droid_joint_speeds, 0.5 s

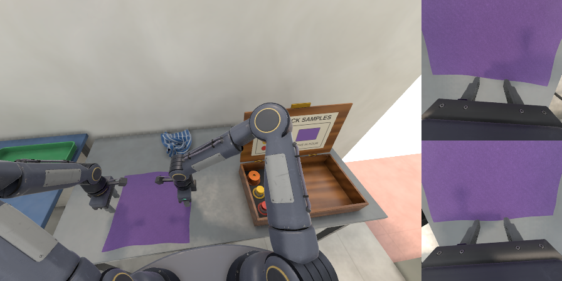R joints -10 61 33 103 -62 55 -4, 382 44 847, 0 0 -100, 100 -4 0, 52. L joints 25 31 4 112 -38 35 -83, 396 343 851, 0 0 -100, -100 4 0, 52. Torso joints 528. Base. Head -8 47. Camera 52 -10 1545, 67 -9 -73, -14 -99 0

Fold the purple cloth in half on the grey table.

[-0.01, 0.14, -0.12, -0.02, -0.12, -0.13, 0.06, 0.53, -0.04, 0.18, -0.10, 0.00, -0.12, -0.18, 0.13, 0.53, 0.000, 0.000, 0.000, 0.000, 0.00, 0.00]
